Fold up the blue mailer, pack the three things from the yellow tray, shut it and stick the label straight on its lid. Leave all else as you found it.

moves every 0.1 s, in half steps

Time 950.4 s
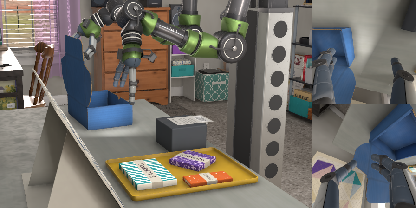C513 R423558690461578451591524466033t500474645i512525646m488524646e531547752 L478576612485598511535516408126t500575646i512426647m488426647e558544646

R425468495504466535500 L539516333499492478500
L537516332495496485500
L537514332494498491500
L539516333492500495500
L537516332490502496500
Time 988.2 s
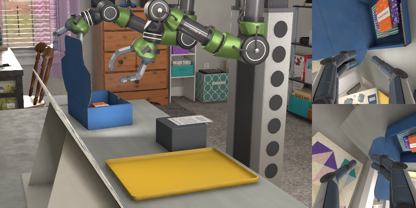C513 R413554690457573446590538480033t500474645i512525646m488524646e528547751 L469565632424565492565575491034t500526645i512475647m488475647e579547653

L488484471438566478500
L484484469440566472500
L479480466445566468500
L476478463448566463500
L474478462450568466500
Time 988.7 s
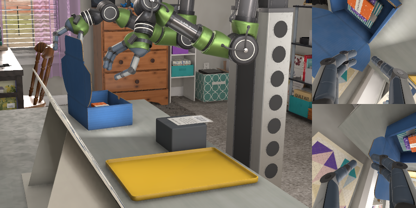C513 R413554690457573446590538480033t500474645i512525646m488524646e528547751 L466561626435576497560548436034t500526645i512475647m488475647e569546651

L474478462450570474500
L476482463449570487500
L477482465448572500500
L481484467446572511500
L482484468444572514500
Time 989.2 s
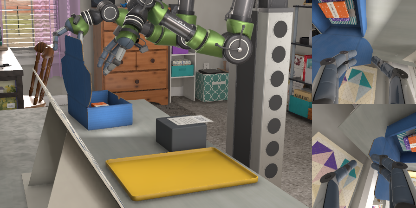C513 R413554690457573446590538480033t500474645i512525646m488524646e528547751 L461558618442581499523515404034t500526645i512475647m488475647e566546650

L482484468443572516500
L481484467440570517500
L481484467440568517500
L480484468437568517500
L484484473447556516500
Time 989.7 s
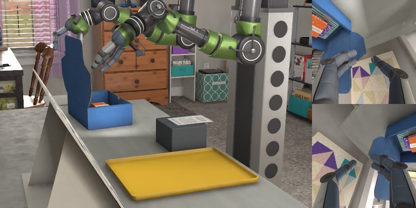C513 R413554690457573446590538480033t500474645i512525646m488524646e528547751 L456555612433574498475475406034t500526645i512475647m488475647e576547652

L492490483465534511500
hold
L501496498
hold
hold
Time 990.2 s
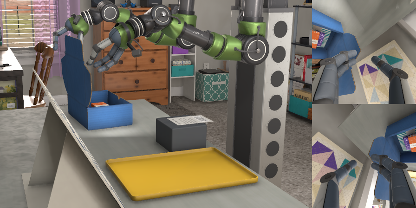C513 R413554690457573446590538480033t500474645i512525646m488524646e528547751 L455554610430571497463460416034t500526645i512475647m488475647e579547653

R510518488499500502500t500503500i500496500m500497500 L494518513499502502500t500497500i500504500m500504500
R518538476500500504500t500504500m500496500 L487538525t500496500i500505500m500505500
R527558465498500506500t500504500i500496500 L480556535
R527560465m500499500 L479560537t500499500i500501500m500501500
R521544473498500503500t500502500i500497500m500498500 L486544526t500495499i500504499m500504499
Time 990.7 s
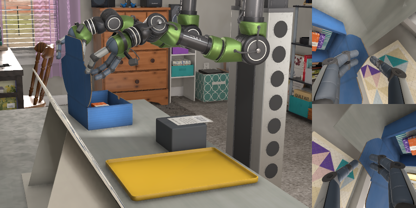C513 R417562684455571446589540480025t500478645i512521646m488521646e531547752 L452562614429571497463460416026t500523645i512479646m488479647e579547653

Rt500504500i500496500m500496500 Lt500496500i500505500m500505500
R506508494i500496500
Rt500504500i500495500m500496500 Lt500497501i500504501m500504501
Rt500504500i500495500m500496500 Lt500496500i500504500m500505500
Rt500504500i500495500m500496500 Lt500498500i500505500m500500499
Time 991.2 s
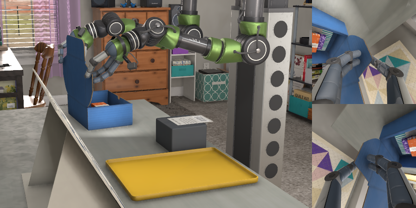C513 R417564683455571445589541479015t500483645i512514646m488517646e532547753 L451564616429570498463460416016t500518646i512485647m488484647e580547653

Rt500499500i500495500m500501500 Lt500501500i500506500
Ri500495500 Li500505500m500499500
Ri500495500 Li500505500
Ri500495500 Li500505500
R502498501i500495500 Li500505500
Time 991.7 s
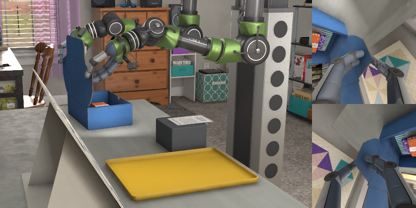C513 R417564683455571445589541480014t500481645i512508647m488518646e532547753 L451564615429570498463460416015t500519646i512492647m488483647e580547653

Rt500501500i500499500m500499500 Lt500496499i500502499m500503499
Rt500506498i500497498m500496499 Lt500492498i500504498m500506498
Rt500510497i500494497m500493498 Lt500488496i500507496m500509497
Rt500510496i500492496m500493498
R502498501500502500500 L503498502502498501500t500490496i500508496m500508497
R510498504498512492500t500507497i500492496m500494498 L507498507507488497500i500508496m500506498
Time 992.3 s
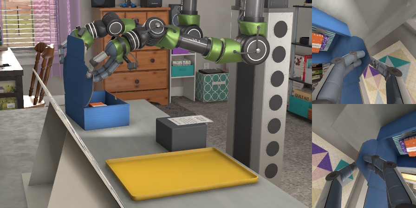C513 R417564683455571445589540479006t500487644i512507646m488513645e532547753 L451564616429571498463460416006t500513644i512494646m488487646e580547653

R518498505499526483500i500492497 L514498511515474491500t500493498i500508497
R526498504496536476500 L520496517522464488500
R528496504495542473500i500494498 L521496520525460487500m500506498
R529496502492544471500i500496498 L518498523526458488500
R530496498490544470500 L516498527528458489500t500492497i500503499m500507498
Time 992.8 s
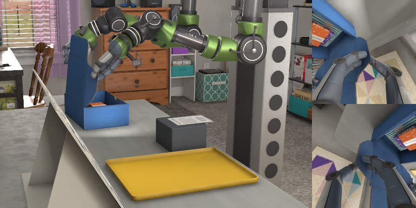C513 R421564684455576453587527460004t500487643i512503645m488512645e531547752 L454564618435576493479474406003t500513644i512498645m488488645e577547652

R530498493488542471500t500507498i500498500 L513498527530456493500
R530498490487542473500i500499500 L511498531531458496500t500491497
R532498487483542475500i500500501 L509498531532458499500
R528498485482542477500t500507497i500499500 L506498532531458500500
R528500482479542477500 L503498533532458501500i500503500
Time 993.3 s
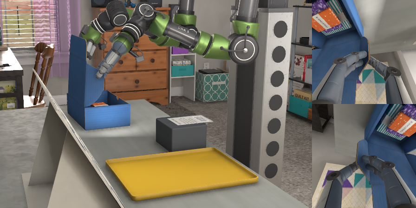C513 R427564683456580458575506434001t500488644i512502645m488510644e527547748 L456564623440579491507494400000t500512644i512498645m488492645e571547652

R527500479478542479500t500507497i500498499 L500500533530458505500i500504499
R527502479475542484500t500507498 L499502535529458511500t500492497m500502500
R530504479471540489500 L502504534527460517500t500491496i500506497
R530506479465540495500m500498500 L501506536526460523500
R529508480465538499500i500496499 L505508534522462526500i500506498m500503499
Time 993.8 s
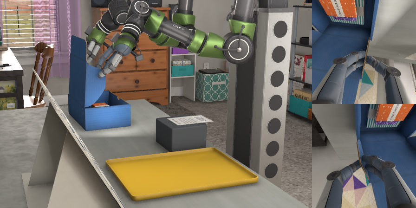C513 R432564679452577457553486416000t500489643i512503645m488509644e526546746 L456564629436576489535515407000t500511644i512497646m488494645e568546653

R532516490469526509500 L513514532512474529500t500492497
R538524503474512519500t500507498i500495498 L527524529501488532500i500507497
R546536517476500530500i500494498m500498500 L542536527491500537500m500502499
R552546526475496536500 L552546526485502543500
R553558529474496541500i500493497 L555558525483504546500
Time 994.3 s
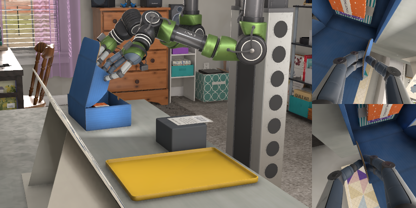C513 R439568680438560449547476415000t500490643i512504646m488509645e537547757 L461569634422561482540525412000t500511644i512496646m488494644e582547652

R548566528473496542500m500497499 L553564524482504548500
R543568525473496542500i500492496m500496498 L547566520482504548500
R534568524476496539500m500495498 L540564516482504543500
R525562520481496533500 L531556508485504535500
R517552518486496526500 L523546505489504529500
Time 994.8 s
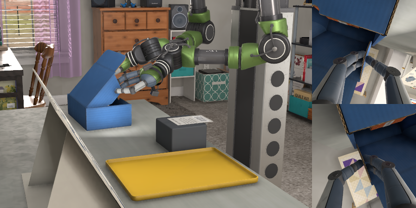C513 R446579684426532440555476420000t500491643i512504646m488510645e547544772 L470580638408532478531524408000t500510644i512496646m488493645e599545649

R513536513490496515500 L513530501494504517500t500494498i500508496m500504498
hold
hold
R502508504 L502500501
L502500501
